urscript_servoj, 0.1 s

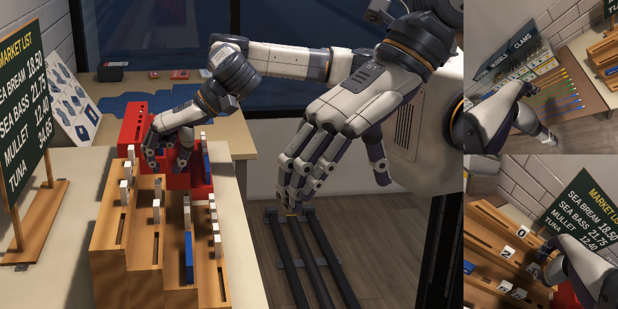R joints 97 22 -87 101 -131 95 -92, 609 -45 197, 19 -5 -98, 96 -22 20, 23, tips 15 28 124, 23 65 125, 7 66 125, -10 40 66, -22 40 59. L joints 122 72 -83 93 -91 93 -159, 511 432 365, 0 0 -100, -100 0 0, 96, tips 15 12 123, 21 -106 124, 4 -106 125, -13 -107 122, -28 -104 102. Torso joints 646. Camera 778 891 620, -28 -88 -39, -95 31 -1
servoj([1.7002, 0.3920, -1.5151, 1.7628, -2.2789, 1.6530, -1.6136]) # right
rq_move(195) # right
set_thumb([0.015, 0.028, 0.124]) # right
set_index([0.023, 0.065, 0.125]) # right
set_middle([0.007, 0.066, 0.125]) # right
set_ring([-0.010, 0.040, 0.066]) # right
set_little([-0.022, 0.040, 0.059]) # right
servoj([2.1313, 1.2624, -1.4415, 1.6300, -1.5942, 1.6211, -2.7754]) # left
rq_move(0) # left
set_thumb([0.015, 0.012, 0.123]) # left
set_index([0.021, -0.106, 0.124]) # left
set_middle([0.004, -0.106, 0.125]) # left
set_ring([-0.013, -0.107, 0.122]) # left
set_little([-0.028, -0.104, 0.102]) # left
set_torso([0.646])

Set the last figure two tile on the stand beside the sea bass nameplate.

servoj([1.6744, 0.2420, -1.5482, 1.5903, -2.3237, 1.6015, -1.6087]) # right
rq_move(194) # right
set_middle([0.007, 0.065, 0.125]) # right
set_little([-0.021, 0.039, 0.060]) # right
servoj([2.1317, 1.2621, -1.4410, 1.6310, -1.5935, 1.6214, -2.7738]) # left
